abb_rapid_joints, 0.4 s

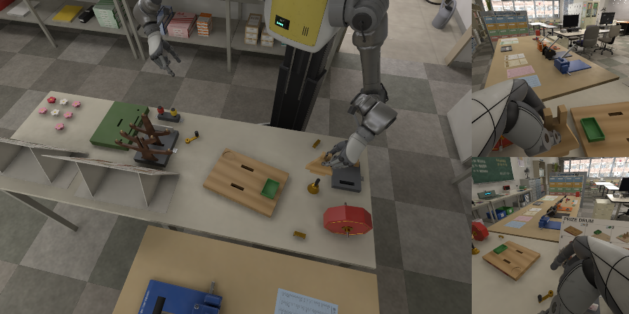R joints 74 101 -93 122 142 -28 -15, 474 -340 328, -25 52 -82, 90 43 0, 51, tips 11 5 134, 16 97 135, 7 47 80, -11 43 71. L joints -11 23 16 137 40 -81 38, 455 374 229, 18 -50 -85, -94 -34 0, 0, tips 17 -38 134, 17 -61 136, 7 -48 69, -11 -46 61. Torso joints 876. Camera 1058 410 1039, -44 -32 -84, -60 80 0
T_ROB_R: MoveAbsJ [74.3,101.3,-93.1,122.3,142.0,-27.8,-15.4], vmax, fine, tool0;
T_ROB_R: g_MoveTo 50.7;
T_ROB_R: Set_thumb [11.1,4.9,134.0];
T_ROB_R: Set_index [16.2,96.6,135.4];
T_ROB_R: Set_middle [6.9,47.0,80.4];
T_ROB_R: Set_ring [-10.7,43.5,70.9];
T_ROB_L: MoveAbsJ [-11.1,23.0,16.4,137.4,40.2,-81.4,38.3], vmax, fine, tool0;
T_ROB_L: g_MoveTo 0.4;
T_ROB_L: Set_thumb [16.5,-38.0,133.8];
T_ROB_L: Set_index [17.2,-61.3,135.5];
T_ROB_L: Set_middle [7.0,-47.9,68.6];
T_ROB_L: Set_ring [-10.7,-45.6,60.8];
Set_torso [876.2];

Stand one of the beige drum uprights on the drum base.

T_ROB_R: MoveAbsJ [74.4,101.5,-93.3,122.6,141.7,-27.5,-14.9], vmax, fine, tool0;
T_ROB_R: g_MoveTo 50.6;
T_ROB_R: Set_thumb [10.6,5.2,134.0];
T_ROB_R: Set_index [16.3,96.9,135.4];
T_ROB_R: Set_middle [6.9,47.2,79.8];
T_ROB_R: Set_ring [-10.7,43.5,71.0];
T_ROB_L: MoveAbsJ [1.3,17.8,2.2,132.7,27.4,-84.4,42.7], vmax, fine, tool0;
T_ROB_L: g_MoveTo 0.0;
T_ROB_L: Set_thumb [20.2,-71.2,118.4];
T_ROB_L: Set_index [24.3,-27.9,118.3];
T_ROB_L: Set_middle [6.9,-48.6,68.2];
T_ROB_L: Set_ring [-11.5,-46.7,60.2];
